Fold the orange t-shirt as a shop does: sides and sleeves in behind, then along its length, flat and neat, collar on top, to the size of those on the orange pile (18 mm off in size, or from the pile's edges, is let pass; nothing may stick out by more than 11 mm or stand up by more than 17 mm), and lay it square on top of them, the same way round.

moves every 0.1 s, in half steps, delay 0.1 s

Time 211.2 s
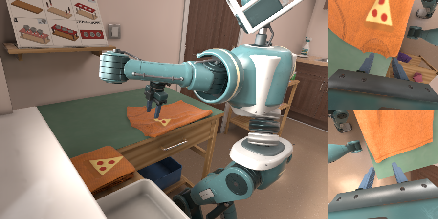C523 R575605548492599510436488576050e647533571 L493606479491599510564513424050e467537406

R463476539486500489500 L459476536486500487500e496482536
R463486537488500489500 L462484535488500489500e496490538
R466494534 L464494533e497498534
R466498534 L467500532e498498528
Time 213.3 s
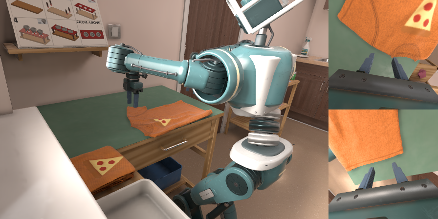C523 R550608575501600500436500577050e622534572 L466608504500600500564500423050e466536432

R500522498 L502522498
R500530498 L504530501
R500538498 L504538501
R498542498500500502500 L504544499
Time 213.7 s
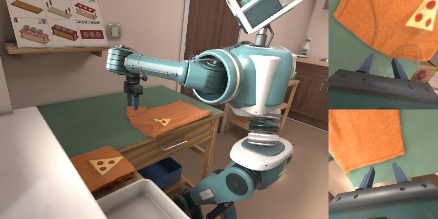C523 R550612574501600500436500577050e622536573 L467612504500600500564500423050e465538432

R499546496 L505546497
R499544496 L506544499
R498540498 L506540501
R498532498 L504534501
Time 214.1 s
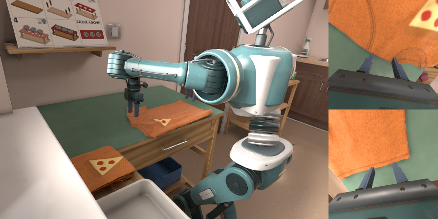C523 R550621574500600500436500577050e621541573 L468622504500600500564500424050e465542433

R500524498 L502524498
R500518498e494504501 L502516498
Re496498499 L502508500
L500504500
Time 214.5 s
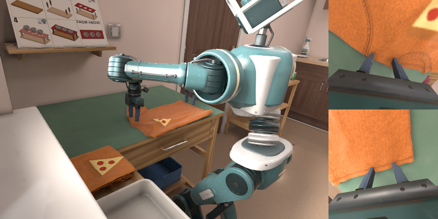C523 R550627573500600500436500577050e619544573 L469627504500600500564500423050e466545434

R500500500
hold
hold
R500504502 L500502498
R500506502 L501506496
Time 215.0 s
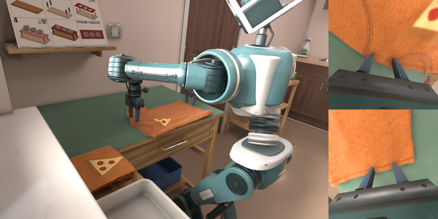C523 R550627573500600500436500577050e619543573 L469628504500600500564500423050e466545435

R498508502 L503508497
R498508502 L503508497
hold
hold
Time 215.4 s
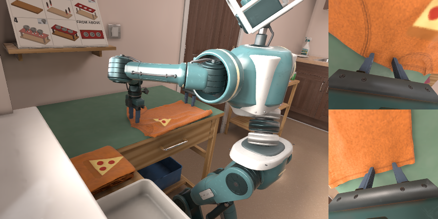C523 R550629574500600500436500577050e619544572 L469629503500600500564500423050e466545434

R500500500
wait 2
R500502500 L500502500
R500506500 L500506500
R500508500 L500508500
R500508500 L500508500
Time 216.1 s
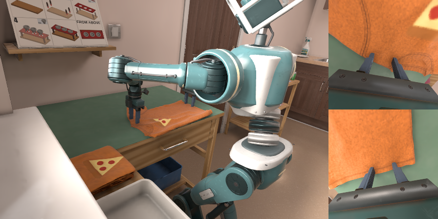C523 R550629574500600500436500577050e618545572 L469630503500600500564500424050e466546434

R500508500 L500508500
hold
hold
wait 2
R500508500500500500490 L500506500500500500490
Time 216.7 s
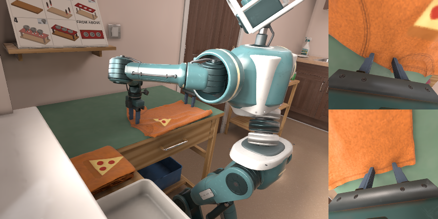C523 R550630574500600500436500577050e618545572 L469631503500600500564500424050e466546434

R500506500500500500490 L500506500500500500490
R500506500500500500490 L500506500500500500490
R502508500500500500495
L500508500
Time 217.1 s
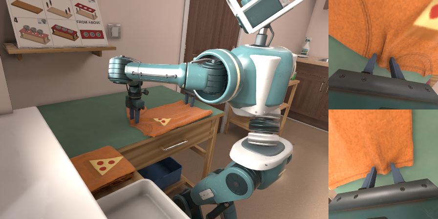C523 R550630574500600500436500577040e618545572 L469631503500600500564500423035e466546434

R502506500500500498497
hold
R500508502 L500506498
hold
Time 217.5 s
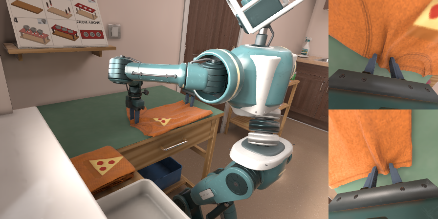C523 R550630574500600500436500577033e618545572 L469631503500600500564500423035e466546434

hold
hold
R502508500500500500503
hold
hold
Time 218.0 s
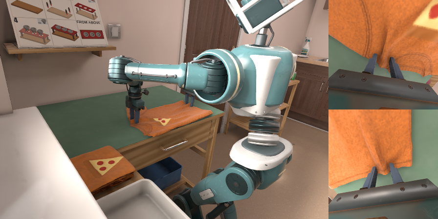C523 R550630574500600500436500577035e618545572 L469630503500600500564500423035e466546434

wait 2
R500508500500500500490 L500508500500500500490
R500508500500500500490 L500508500500500500490
R502508500500500500490 L500506500498500500490
R502508500500500500495 L498506498498500500495
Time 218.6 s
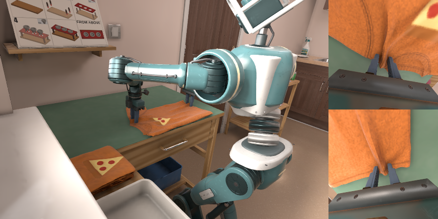C523 R550630574500600500436499577026e618545572 L470631503500600501564501423025e466546434

L498508498
R502506500500500500497
hold
R500508502
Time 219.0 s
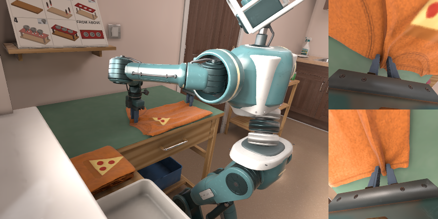C523 R550630574499600500436499577018e618545572 L469631503500600500564500423020e466546434

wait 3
R502506500500500498503
hold
hold
R500506500500500500497
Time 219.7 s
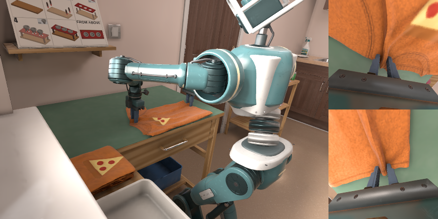C523 R550630574500600501436500577021e618545572 L469631503500600500564500423020e466546434

hold
hold
hold
R502508500498500500491 L500508498500500500490
